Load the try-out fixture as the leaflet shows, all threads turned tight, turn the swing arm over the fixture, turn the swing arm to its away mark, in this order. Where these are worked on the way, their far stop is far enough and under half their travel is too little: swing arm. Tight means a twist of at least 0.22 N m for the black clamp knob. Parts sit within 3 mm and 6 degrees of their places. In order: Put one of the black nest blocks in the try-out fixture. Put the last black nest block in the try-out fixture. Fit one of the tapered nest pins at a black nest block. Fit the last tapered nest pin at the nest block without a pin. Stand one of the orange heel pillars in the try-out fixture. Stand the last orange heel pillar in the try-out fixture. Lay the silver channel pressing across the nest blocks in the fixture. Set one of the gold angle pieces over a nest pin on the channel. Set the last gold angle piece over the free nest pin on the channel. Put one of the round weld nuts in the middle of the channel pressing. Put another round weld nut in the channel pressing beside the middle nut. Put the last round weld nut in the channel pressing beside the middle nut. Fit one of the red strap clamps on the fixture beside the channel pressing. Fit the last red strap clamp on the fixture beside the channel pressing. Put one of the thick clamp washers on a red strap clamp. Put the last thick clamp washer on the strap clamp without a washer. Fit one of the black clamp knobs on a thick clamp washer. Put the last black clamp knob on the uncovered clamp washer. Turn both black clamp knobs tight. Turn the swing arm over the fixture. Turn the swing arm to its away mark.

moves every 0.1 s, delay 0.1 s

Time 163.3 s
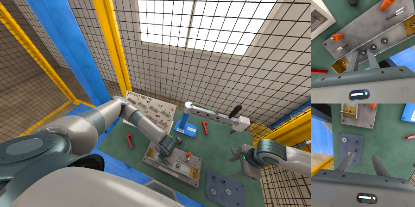C547 R608666279499600500540500591072e665567225 L518689296500600500569500427032e451611346

L499488499
L497474503e501482511
L493458509
L485450521500500500540
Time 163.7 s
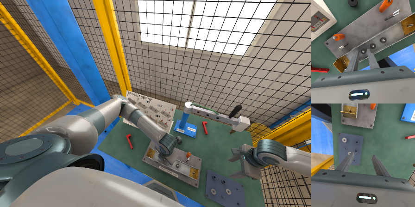C547 R608666279499600500540500591072e665567225 L518683297500600500569500427032e451607348

L474452534500500500540
L466462547501501499540
L461473556502502496540
L459482561504503492540e418457501
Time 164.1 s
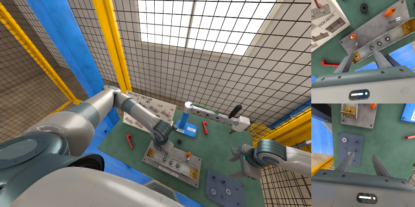C547 R608666279499600500540500591072e665567225 L509669310502600501568500427106e437594354

L458487564506503490522e410460492
L458490565508504488500e409461483
L458491565509504487500e411465474
L458491565509504487500e416464469
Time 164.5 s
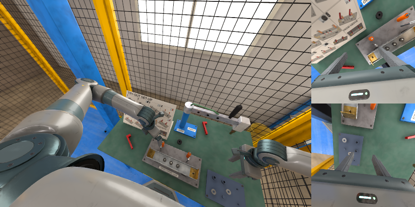C547 R608666279499600500540500591072e665567225 L497665330514599507565496424128e409582350

L458491565510504487500
L455491560510504488500
L449491550510504488500
L444493531510504488500
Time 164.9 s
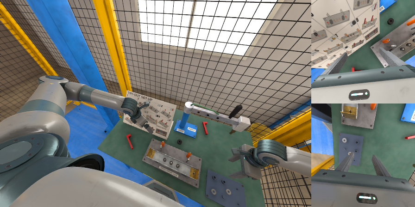C547 R608666279499600500540500591072e666567225 L484662350528595516561495421128e384573338

L441496505510504488500
L443501480510504488500
L448506460510503488500
L458513454509503489500
